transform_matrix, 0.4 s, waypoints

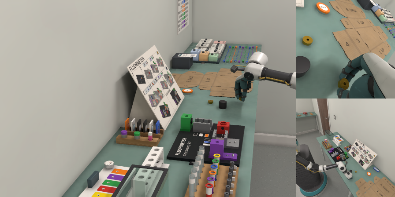R 551 -480 25, 0 0 -100, 64 -77 0, 17, tips 15 30 124, 24 61 125, 6 63 125, -10 41 59, -22 41 53. Base. Camera 147 1313 670, 42 -84 -34, -90 -44 -3
matrix: 0.771 0.637 -0.002 0.551 0.637 -0.771 0.002 -0.480 0.000 -0.003 -1.000 0.025; gripper: 0.017; thumb: 0.015 0.030 0.124; index: 0.024 0.061 0.125; middle: 0.006 0.063 0.125; ring: -0.010 0.041 0.059; little: -0.022 0.041 0.053
base: 0.000 0.000 0.000

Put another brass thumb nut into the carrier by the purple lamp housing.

matrix: 0.903 0.429 0.002 0.511 0.429 -0.903 -0.005 -0.435 -0.001 0.005 -1.000 0.061; gripper: 0.002; thumb: 0.016 0.047 0.119; index: 0.022 0.054 0.123; middle: 0.006 0.054 0.122; ring: -0.010 0.042 0.056; little: -0.022 0.042 0.051
